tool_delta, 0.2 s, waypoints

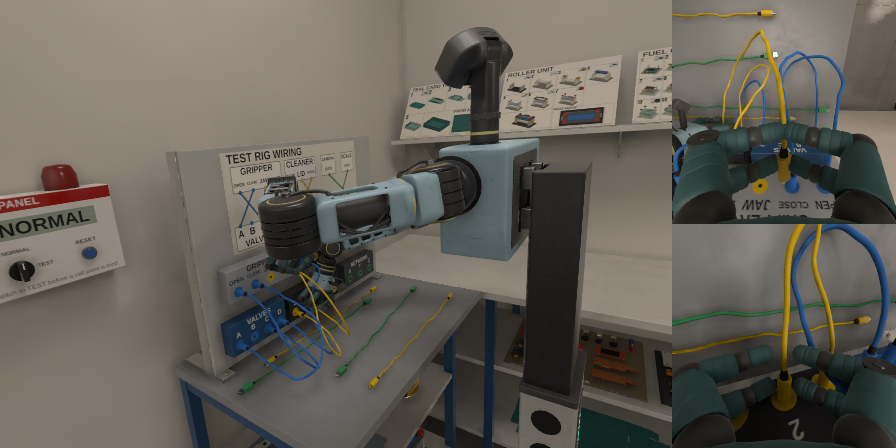R -114 535 1061, -32 93 -19, -55 -35 -76, 15, tips 19 -16 109, 19 15 108, -19 16 109, -19 -16 109. L -135 334 869, 0 100 0, -60 0 -80, 0, tips 19 5 106, 19 -6 106, -19 -11 107, -19 11 106. Base. Camera 602, -2 23 97, 100 8 0

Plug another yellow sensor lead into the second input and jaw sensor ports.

R505501489500501498510t500498501i500508502m500502500r500498501 L502500499500500499500t500490491i500516485m500517485r500483485 B500500500
